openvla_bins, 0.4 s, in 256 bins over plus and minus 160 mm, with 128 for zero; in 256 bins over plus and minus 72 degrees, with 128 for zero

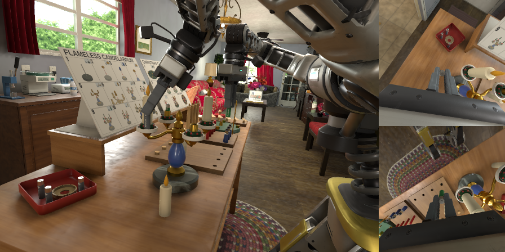R 129 -71 713, -7 97 24, -60 15 -79, 13. L -91 -39 493, -56 80 21, 2 -24 97, 13. Base. Camera 340, 7 -97 -24

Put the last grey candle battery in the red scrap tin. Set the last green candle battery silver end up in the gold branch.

92 125 66 128 128 128 0 65 171 138 128 128 128 0 128 128 128
